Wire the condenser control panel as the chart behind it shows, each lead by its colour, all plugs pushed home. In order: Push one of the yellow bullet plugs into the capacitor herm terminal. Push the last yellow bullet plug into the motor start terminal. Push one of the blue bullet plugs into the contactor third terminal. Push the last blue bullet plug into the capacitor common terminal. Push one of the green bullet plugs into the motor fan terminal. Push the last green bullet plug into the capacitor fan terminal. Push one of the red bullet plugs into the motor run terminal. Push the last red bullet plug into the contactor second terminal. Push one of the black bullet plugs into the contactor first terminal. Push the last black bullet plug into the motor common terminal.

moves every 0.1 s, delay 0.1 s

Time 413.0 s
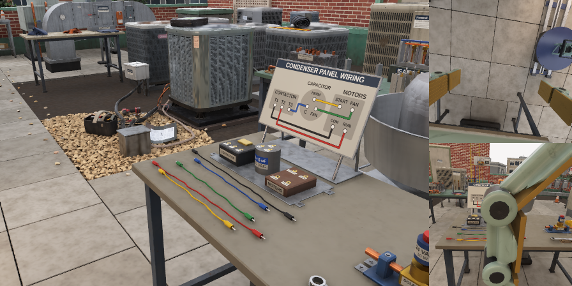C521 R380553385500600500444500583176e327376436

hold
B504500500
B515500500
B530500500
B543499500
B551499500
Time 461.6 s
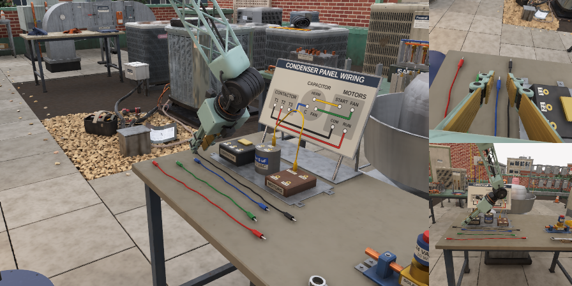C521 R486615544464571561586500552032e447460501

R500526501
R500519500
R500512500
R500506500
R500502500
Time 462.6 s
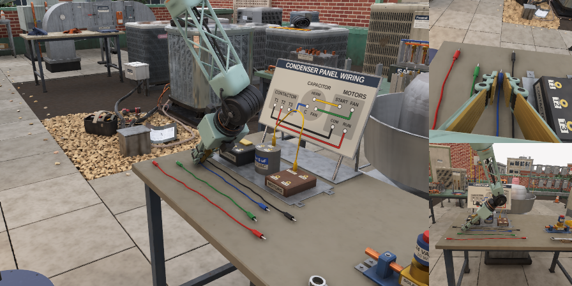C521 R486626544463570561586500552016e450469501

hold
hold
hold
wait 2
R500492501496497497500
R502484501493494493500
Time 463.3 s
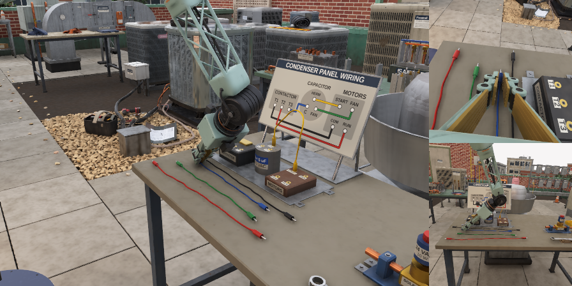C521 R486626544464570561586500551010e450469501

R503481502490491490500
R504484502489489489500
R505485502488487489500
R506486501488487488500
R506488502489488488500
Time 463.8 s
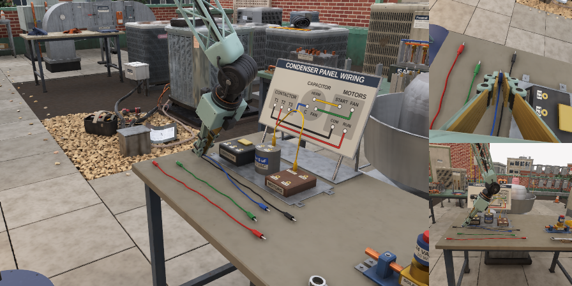C521 R487617545469584544576494565010e444450512

R506488502490488488500
R508488501490487488500
R508488501490487488500
R508490501490487488500
R508490501491487488500
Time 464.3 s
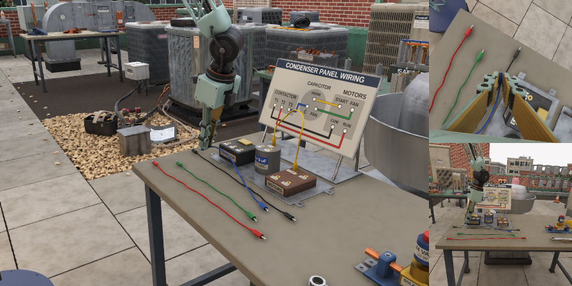C521 R491611545482596522557492582010e437434524

R510490500492487488500
R510490500493486488500
R510491500493486488500
R511492500493487487500
R511492499494487487500
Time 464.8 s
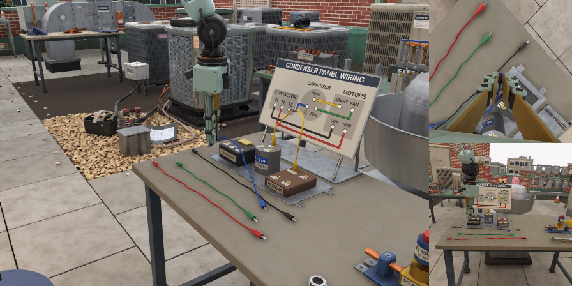C521 R496606545501600507533494594010e430424533

R511493498495486488500
R512493498496485488500
R513493498497486488500
R513495498497486487500
R513496497498486487500
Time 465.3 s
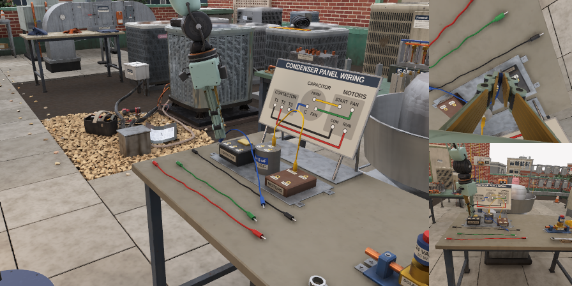C521 R503602544523597501505497600010e426417536

R513496498499485487500
R514496497500485488500
R513499497502486488500
R512501496503486488500
R510503496504485488500
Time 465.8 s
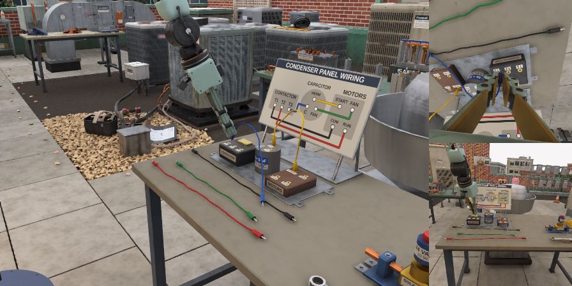C521 R510600543543590509477501597010e426417531

R509504496505485488500
R508506496507485488500
R507508496508486488500
R504509496507488490500
R501508497506491492500
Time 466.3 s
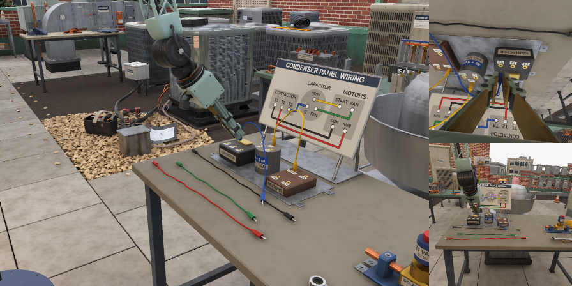C521 R515602541556578529452501588010e431424518

R500505498504495496500
hold
hold
hold
hold
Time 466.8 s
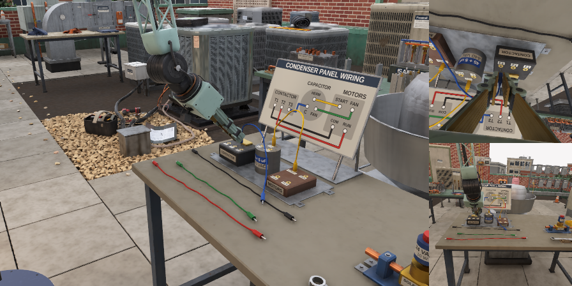C521 R515605541558571538445500583010e435430510

R500504499
R500507499501500499500
R501507499
R500505499
R499505500
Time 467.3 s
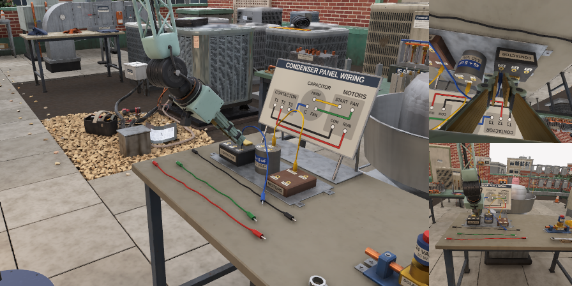C521 R516607540559571539445500583010e436433510

R500505500
hold
R500502500
hold
hold
R500507500
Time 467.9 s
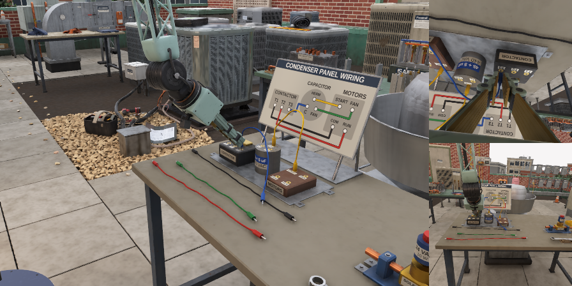C521 R516608540559570539445500583010e437434509

R500513500
R500516500
R499517500
R499517500
hold
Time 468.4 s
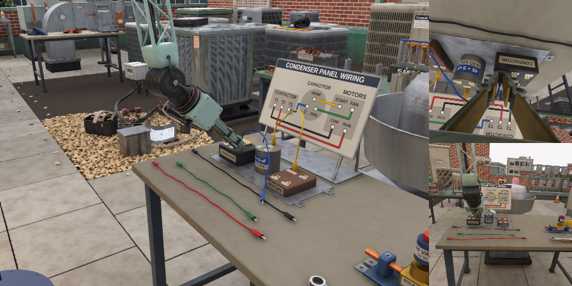C521 R516612540561569540445500583011e439438509

hold
R500505501
R500499501
R500498501
hold
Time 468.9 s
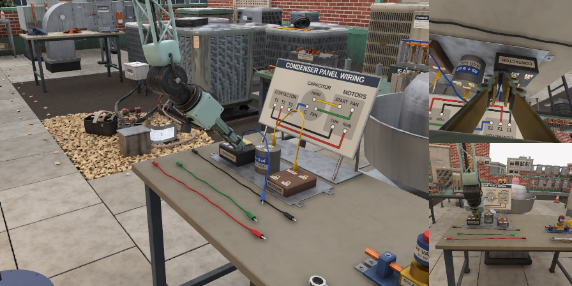C521 R516611540558571539445500583010e438437509

hold
R500498500501500500510
hold
R499498500500500500500
hold
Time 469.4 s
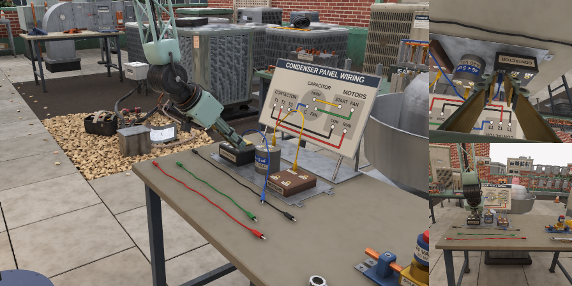C521 R516611540559571539445500584020e438436510

R500501500
hold
hold
hold
R494492492496499501500
R489484483491498502500
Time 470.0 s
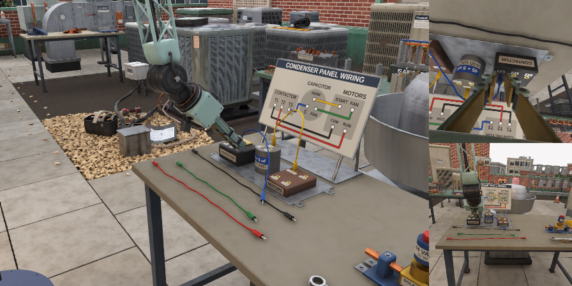C521 R516611540559571539445500584020e438436510

R490481477487496502500
R496487475484495503511
R501492473483494504500
R502493473483494505500
R505495471482494505500
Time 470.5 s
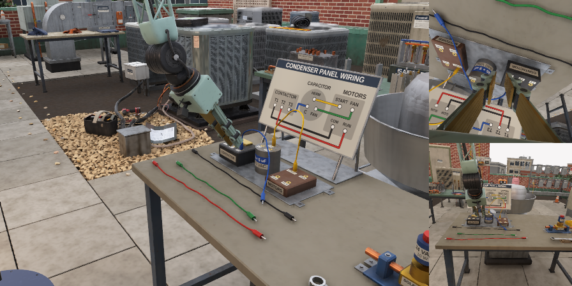C521 R512604528554580526438516577029e430424509

R506497471482494506500
R508498471482494506500
R510500470482494506500
R511501470483495507500
R514502469483495508500
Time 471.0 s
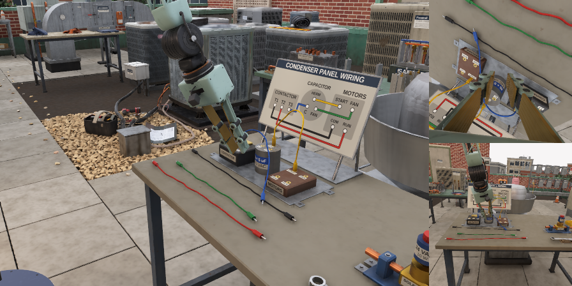C521 R515603513543590506427531561031e428420511

R517501468484494509500
R519501468484494510500
R517504470485494510500
R516506472485494510500
R515506473485494511500
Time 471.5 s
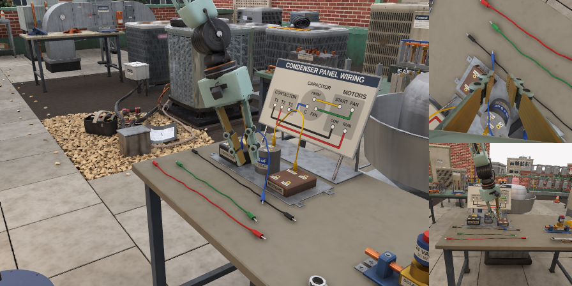C521 R521605497527595486415531542031e433427512

R514508475486494511500
R514509479487494512500
R513510482488494513500
R511510487488494513500
R509510490489494513500
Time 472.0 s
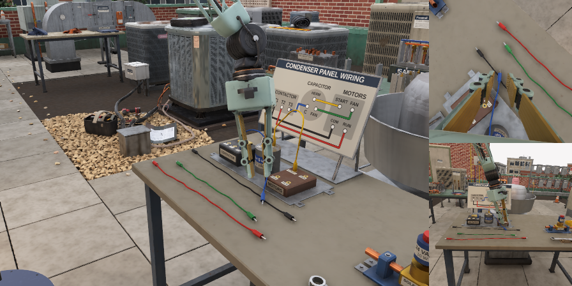C521 R528609485507595468405516526031e441443514

R506508495492494511500
R504507499494495509500
R501503500496497505500
hold
hold
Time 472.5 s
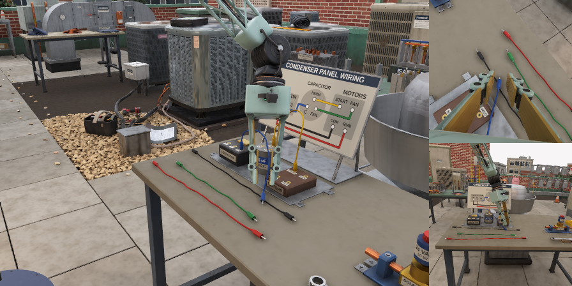C521 R531613482493590458401499516031e448459519

hold
hold
hold
R501500500
hold
